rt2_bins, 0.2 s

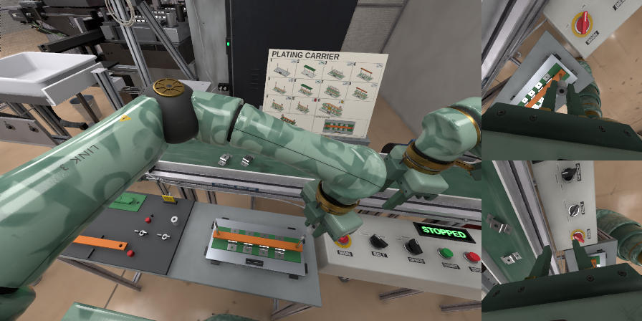R 444 -303 994, 0 0 -100, -100 0 0, 41. L 351 -131 958, 0 0 -100, -86 -51 0, 19. Base. Head 9 46. Camera 147 13 1373, 69 11 -72, 16 -99 0

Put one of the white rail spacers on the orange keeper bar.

0 128 128 128 128 128 128 160 127 131 127 128 128 128 255 128 128 128 128 128
